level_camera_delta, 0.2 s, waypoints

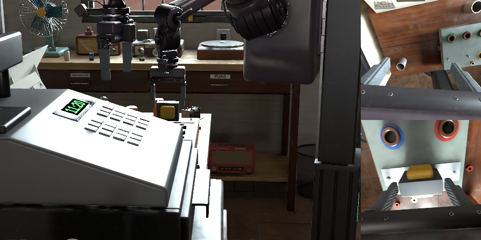R -42 441 1878, 0 100 -1, -100 0 8, 85. L -154 248 1407, 0 100 0, 33 0 94, 110. Base. Camera 561, 0 26 97, 100 0 0

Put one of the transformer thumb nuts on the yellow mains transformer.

R501469504500500500460 L500500500500500500500 B500500500
